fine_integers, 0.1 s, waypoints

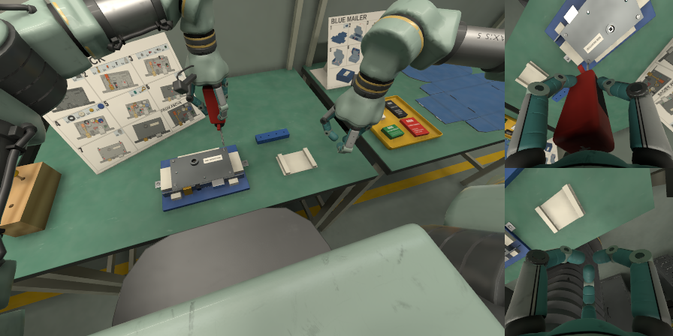R 347 -329 169, 0 0 -100, -86 -50 0, 15, tips 0 -15 132, 14 8 132, -13 8 133. L 522 -51 203, -2 -1 -100, 21 98 -1, 39, tips 0 22 146, 24 -15 146, -26 -18 146. Base. Camera 95 -24 536, 54 -17 -82, -29 -96 0
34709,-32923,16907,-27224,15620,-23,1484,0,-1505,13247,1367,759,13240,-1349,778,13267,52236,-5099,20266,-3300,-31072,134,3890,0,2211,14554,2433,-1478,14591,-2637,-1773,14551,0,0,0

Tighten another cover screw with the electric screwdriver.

34728,-32913,16901,-27223,15621,-64,1508,0,-1492,13247,1390,769,13256,-1333,734,13258,52297,-5128,20366,-3229,-31045,72,2412,-50,671,13844,-1834,-230,11792,1595,-199,11946,20,-32,7
